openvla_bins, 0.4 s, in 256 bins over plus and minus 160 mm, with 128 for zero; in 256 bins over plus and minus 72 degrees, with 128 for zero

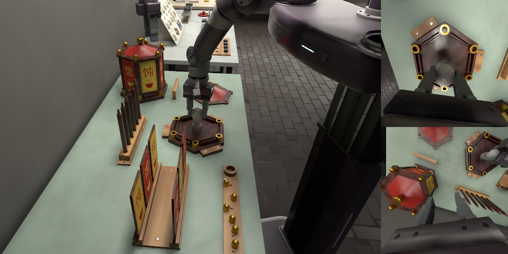R -144 -339 1020, -2 81 59, 43 54 -72, 49. L 25 -49 998, -1 80 60, -96 -16 21, 44. Base. Camera 646, 1 -81 -59

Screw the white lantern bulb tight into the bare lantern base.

128 128 128 128 128 128 133 128 128 128 127 199 181 112 128 128 128
